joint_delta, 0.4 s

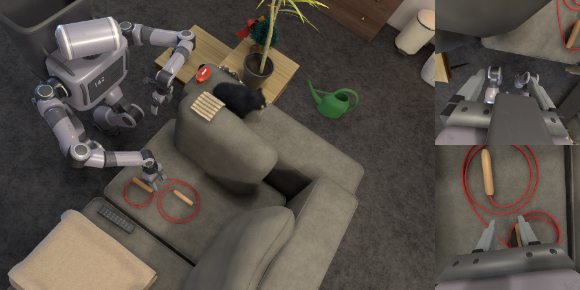R joints 87 25 -108 76 73 -58 -126, 591 -164 76, 36 1 -93, 8 -100 2, 44. L joints 103 27 -85 104 104 -98 78, 393 93 283, 0 0 -100, 0 -100 0, 94. Torso joints 120. Camera 910 -734 1754, -11 49 -87, 81 55 21

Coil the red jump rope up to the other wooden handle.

R453443478474147597787500
